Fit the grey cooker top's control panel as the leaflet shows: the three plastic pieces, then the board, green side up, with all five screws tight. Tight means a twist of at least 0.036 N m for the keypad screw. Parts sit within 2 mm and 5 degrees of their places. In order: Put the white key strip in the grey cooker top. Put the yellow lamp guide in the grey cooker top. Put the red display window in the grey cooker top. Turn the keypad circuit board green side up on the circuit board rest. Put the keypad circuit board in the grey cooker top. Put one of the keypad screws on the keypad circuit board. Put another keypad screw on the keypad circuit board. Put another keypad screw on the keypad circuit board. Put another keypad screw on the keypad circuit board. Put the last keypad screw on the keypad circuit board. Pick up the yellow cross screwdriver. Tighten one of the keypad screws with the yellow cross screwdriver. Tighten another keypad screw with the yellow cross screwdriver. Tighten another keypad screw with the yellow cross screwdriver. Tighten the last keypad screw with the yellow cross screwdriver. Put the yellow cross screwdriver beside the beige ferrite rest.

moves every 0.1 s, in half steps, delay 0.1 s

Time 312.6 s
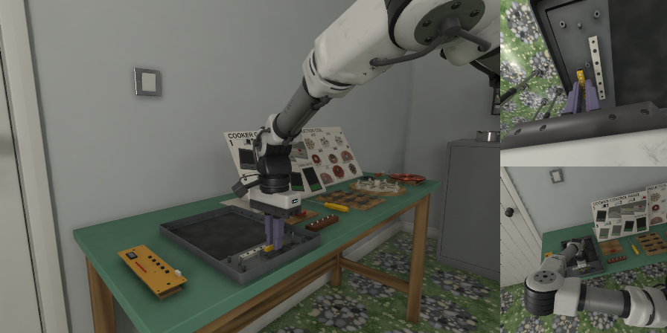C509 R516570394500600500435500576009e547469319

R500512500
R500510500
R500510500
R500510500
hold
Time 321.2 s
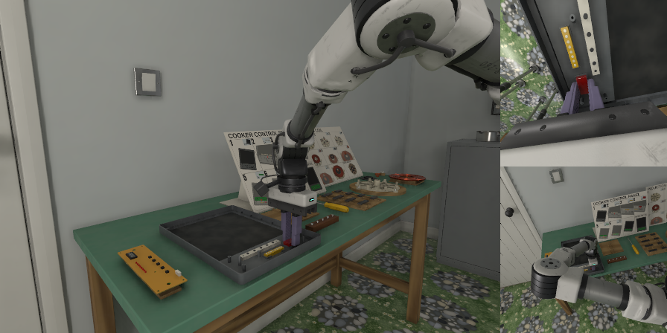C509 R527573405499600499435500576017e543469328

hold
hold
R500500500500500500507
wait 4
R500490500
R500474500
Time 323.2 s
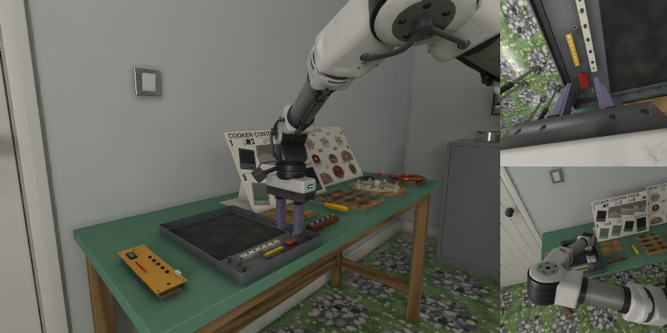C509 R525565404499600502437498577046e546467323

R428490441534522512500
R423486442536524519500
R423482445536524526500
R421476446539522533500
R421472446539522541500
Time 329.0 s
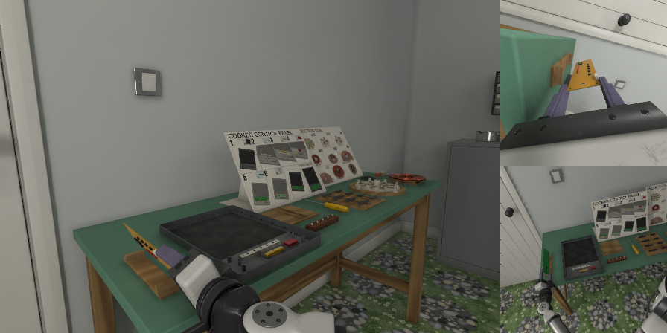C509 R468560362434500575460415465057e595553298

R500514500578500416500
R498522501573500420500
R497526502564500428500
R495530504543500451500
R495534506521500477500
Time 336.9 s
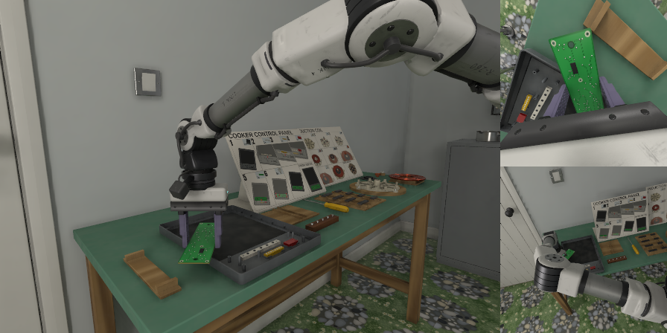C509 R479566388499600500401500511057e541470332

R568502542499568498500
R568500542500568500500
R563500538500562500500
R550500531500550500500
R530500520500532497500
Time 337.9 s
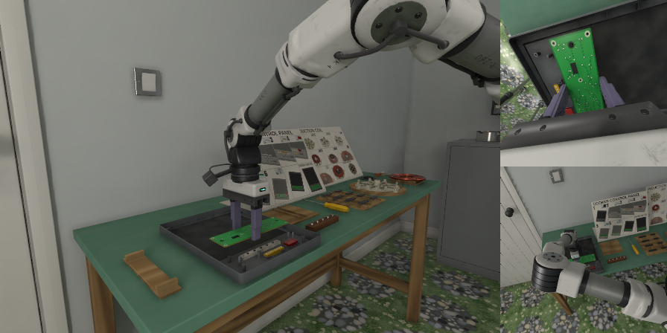C509 R500566401500600500435500576057e542466331

R513502491e504506482
R523502481e508512467
R533502474e513508461
R536506471e516500464
R533510474499500498500
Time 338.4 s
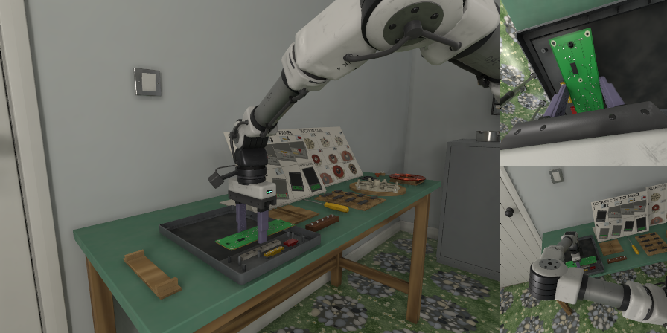C509 R504567398500600500435500576057e544467326

R521514482
R511516492
R505514496
hold
hold
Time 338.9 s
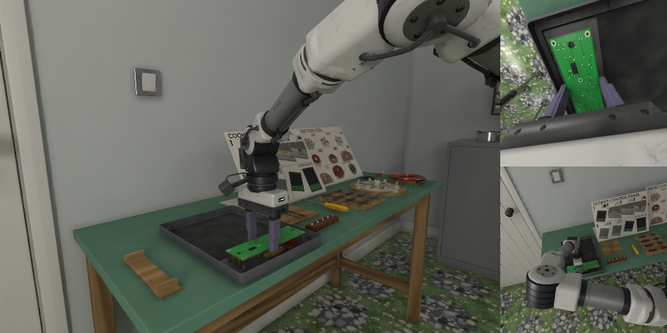C509 R509570394500600500435501576057e546467322

hold
R498502501
R498506501
R500508500
R500510500
R499510498
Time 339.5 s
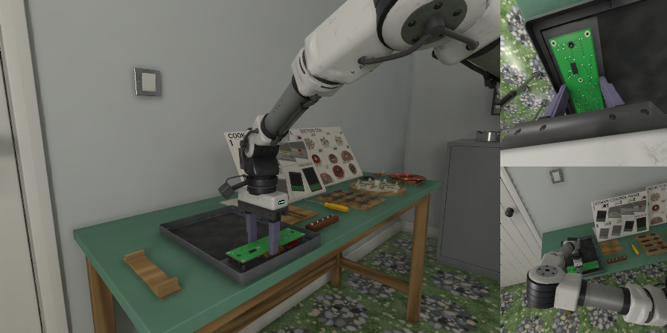C509 R509571394500600499435501576057e545468322

R499510498
R499506498
hold
hold
R500500500500500500500
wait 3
R500500500500500500510
R500500500500500500508
hold
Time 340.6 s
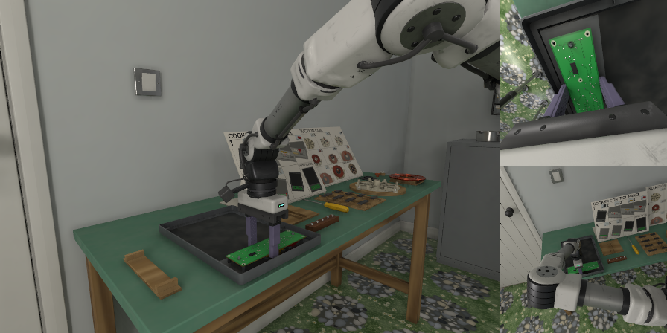C509 R509572394501600500435501576057e545469323

hold
hold
hold
R500496500
R500482500
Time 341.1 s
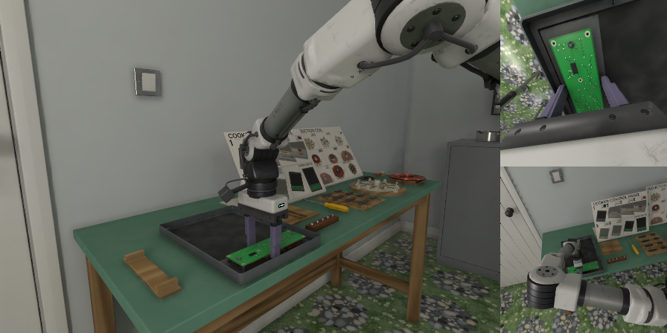C509 R509572394501600500435501576065e545469323

R509472509501500502500
R526470526
R547476545e496500508
R561486560e487516519
R569496568e484510532
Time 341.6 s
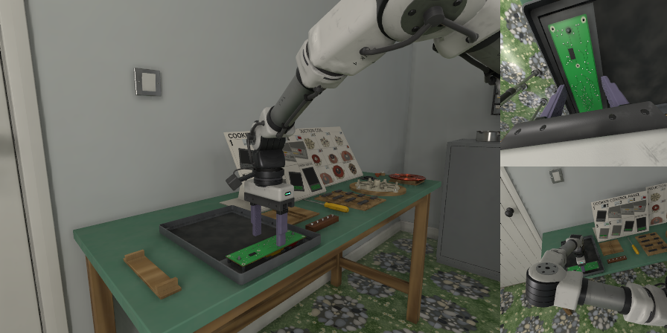C509 R514566399500600500435500576065e546466323

R576500573497500500500e480496551
R578500577
R578500577
R578500577
R578500577
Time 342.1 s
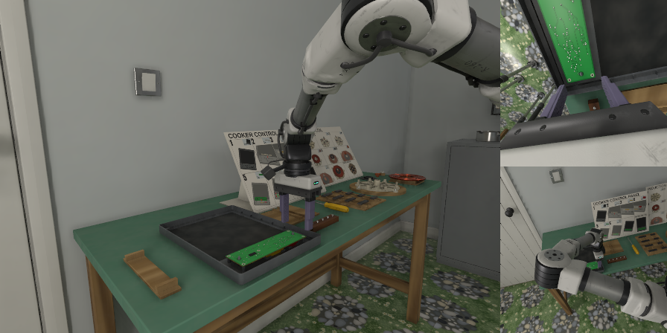C509 R534566417500600499435501576065e541467336

R578500577
R578500577
R580500576
R576500573
R567500565
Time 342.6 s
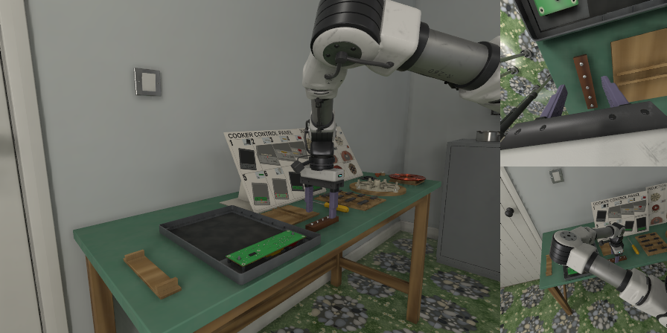C509 R554566436500600499435500576065e538467357

R550500548
R531500529
R513500515
R504500505
hold
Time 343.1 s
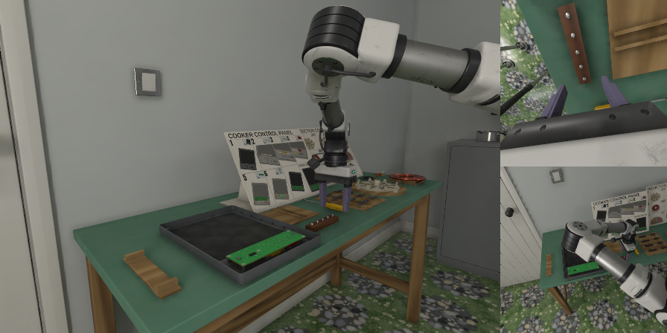C509 R566566447500600499435500576065e538468370

hold
R498510501500498500460
R500522503500498500460
R500526503500500500460
R498524501
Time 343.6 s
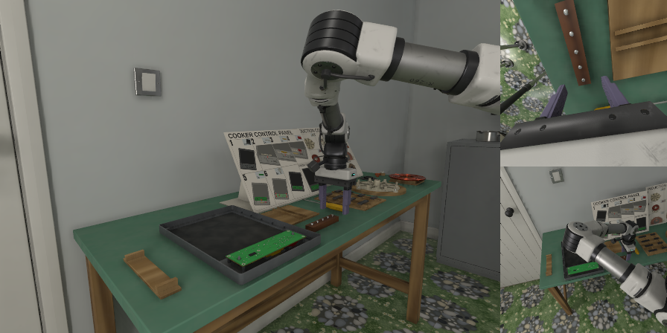C509 R566569448500600499434501575065e538470371

R500514500502500499460
R500506500502500499469
hold
hold
hold
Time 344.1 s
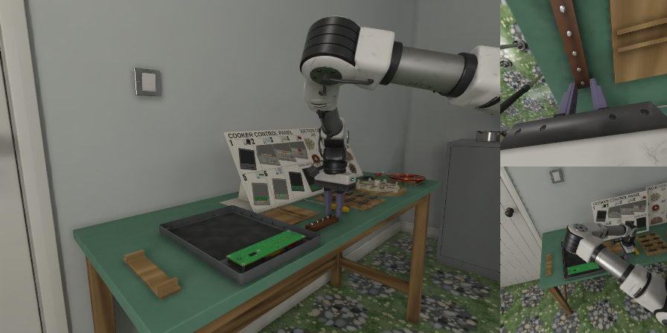C509 R566571448501600500434500575019e537472371

hold
hold
R500500500500500500486
hold
hold
hold
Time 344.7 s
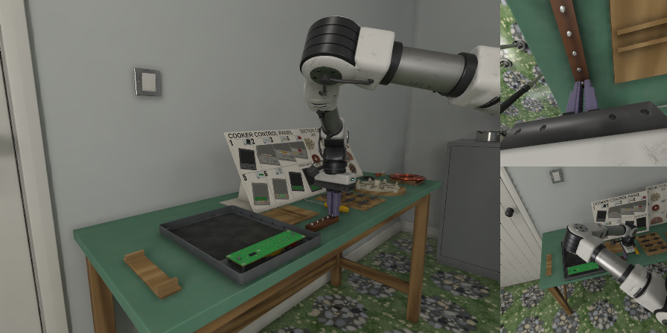C509 R566571448501600500434500575005e537472371

R500492500
R500476500
R487466489
R465468469
R442478451
R427490437
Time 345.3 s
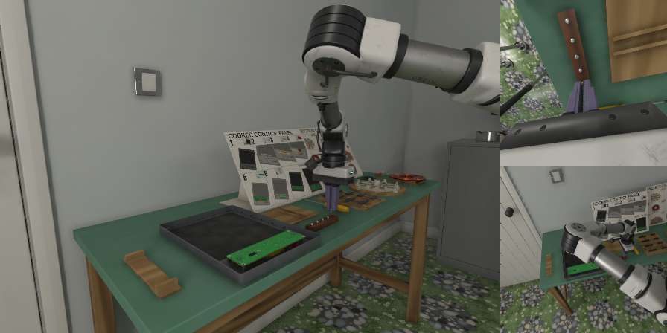C509 R563566445500600500434500575005e538468366

R419498430
R414500426
R411500426
R411500426
R413500425
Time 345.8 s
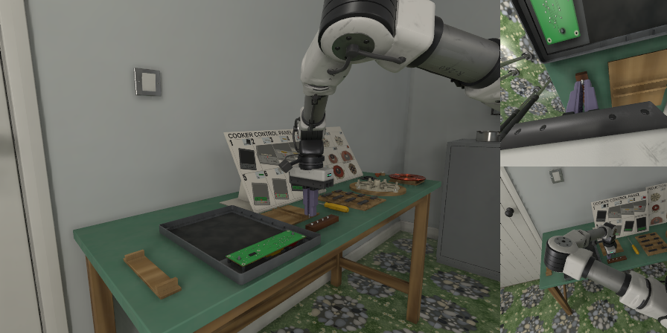C509 R542564428501600500434500575005e539466345

R413500425
R412500423
R410500424
R411500426
R411500426
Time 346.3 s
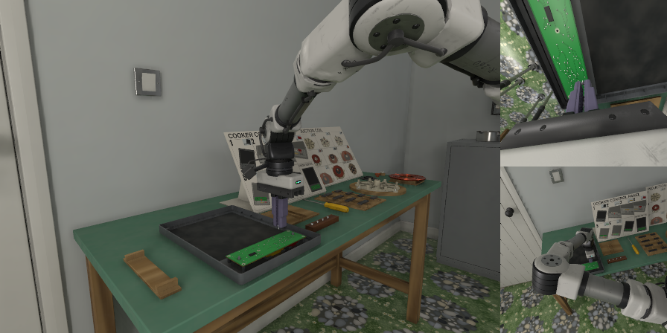C509 R518564409501600500434501575005e543468329

R414498426501500502500
R415498428
R428502439
R448506456
R471508477
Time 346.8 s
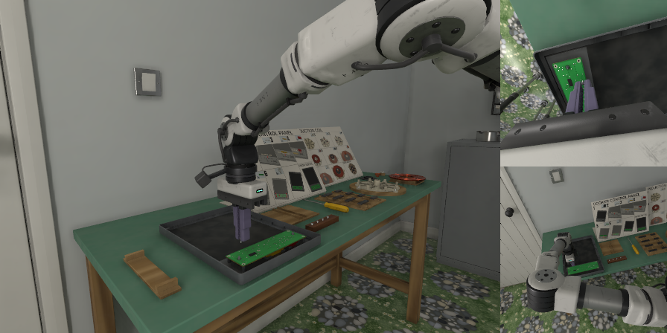C509 R497564390501600500434501575005e545472321

R489504491
hold
hold
R500500500
hold
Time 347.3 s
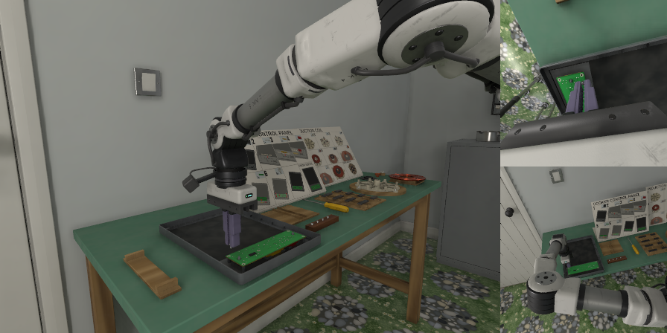C509 R493565387501600500434500575005e545473320

R496506495502500503500
R492512493505500506500
R494514492
R496512495
R500512500
R500510500
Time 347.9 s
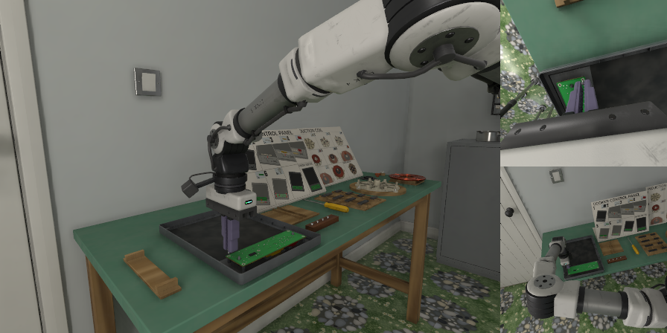C509 R492568386498600502434497575005e546474318

R500508500
R500506500
hold
hold
hold
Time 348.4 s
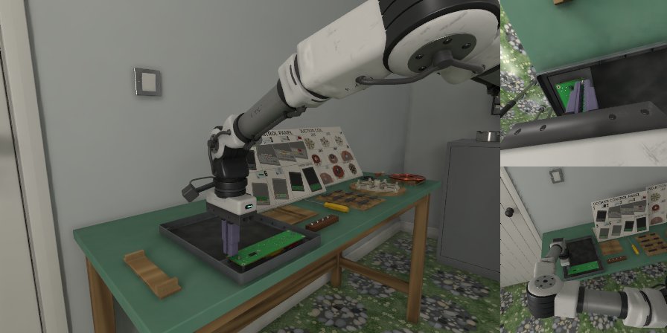C509 R492570386498600502434497575005e545475319

R499500498500500500510
R499500498500500500509
hold
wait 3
R501498502
R502486503
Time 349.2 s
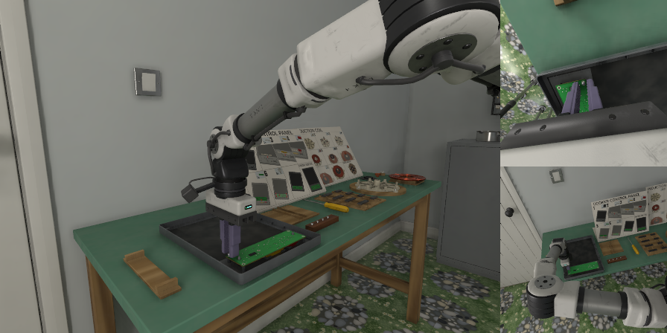C509 R492570386498600502434497575014e545475319

R509474509
R529478526
R553492546e499488508
R571500560499500498500e495490516
R576500563
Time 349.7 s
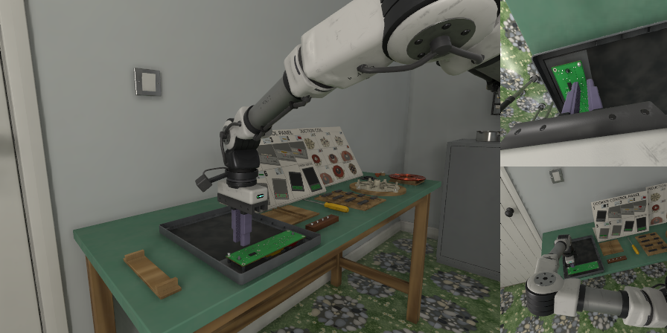C509 R499566393498600502434497575014e546472319

R578500567499500498500
R581500570
R581500570499500498500
R581500570
R582500569499500498500
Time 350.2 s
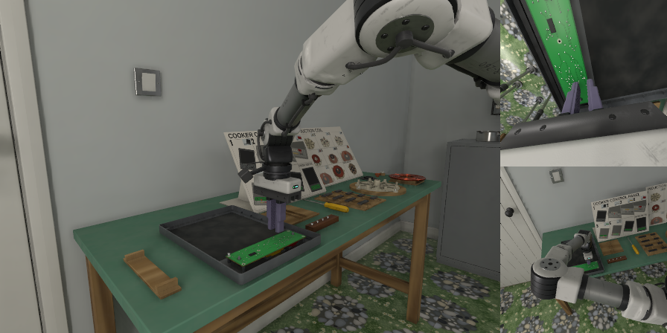C509 R520566410498600501434498575014e543469328

R582500569
R581500570499500498500
R581500570
R581500570499500498500
R582500569e487510571
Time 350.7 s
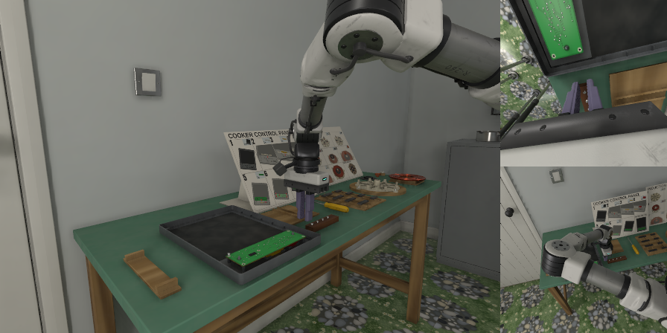C509 R541566428499600500434499575014e539467344

R579500568
R573500563499500498500
R557500548
R538500532
R519500516
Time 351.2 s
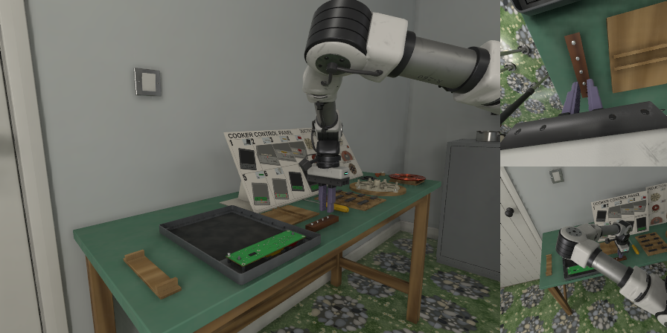C509 R559566442500600499434500575014e537469362

hold
hold
hold
R500510500
R500522500502500499500
R500528500
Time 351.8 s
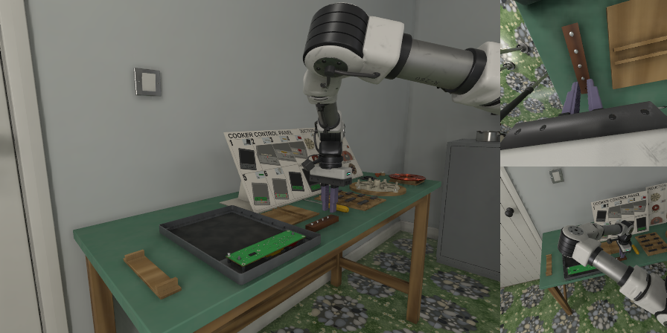C509 R561567444500600500434500575014e537469365

R499524498
R500514500
R498506501
hold
hold
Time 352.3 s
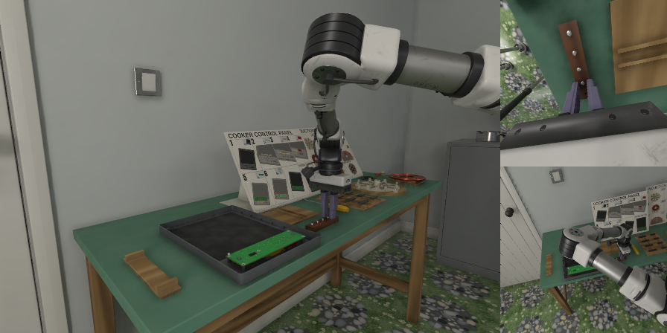C509 R561571444500600500434500575014e536472365

R500500500500500500486
hold
hold
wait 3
R500496500
R500484500
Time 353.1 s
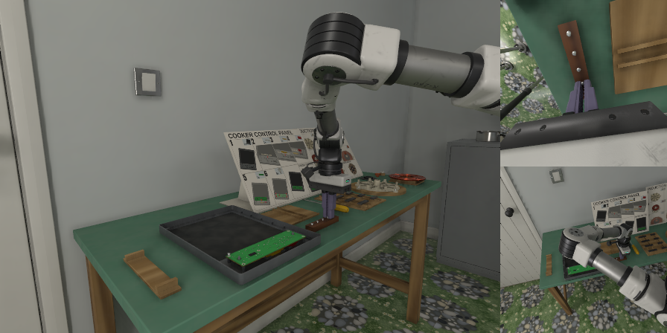C509 R561571444500600500434500575005e536472365

R496472495
R482466479
R465470459
R448482442
R438494432
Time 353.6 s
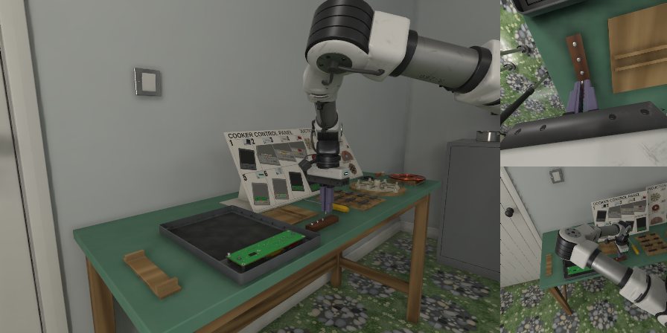C509 R557565440500600500434500575005e537468359

R430500425
R427502420
R426500418
R426500418
R424500419
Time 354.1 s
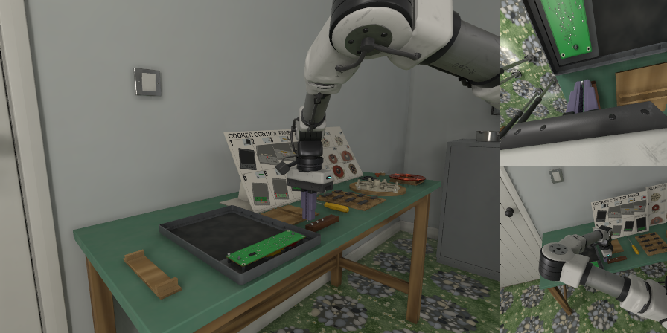C509 R539564420501600500434500575005e540466338

R425500421
R427500420
R426500418
R426500418
R427500420
